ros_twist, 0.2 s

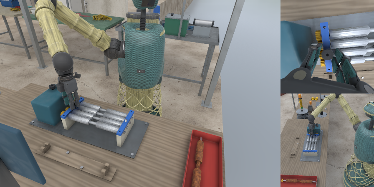R 671 -353 115, 0 -1 -100, 66 75 -1, 42. Base. Camera 1387 -12 703, -81 1 -58, -1 100 4

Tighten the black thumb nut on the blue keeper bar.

twist: {linear: {x: 0.000, y: 0.000, z: 0.003}, angular: {x: 0.01, y: 0.00, z: 2.07}}
gripper: {position: 0.042}
cmd_vel: {linear: {x: 0.000, y: 0.000}, angular: {z: 0.00}}
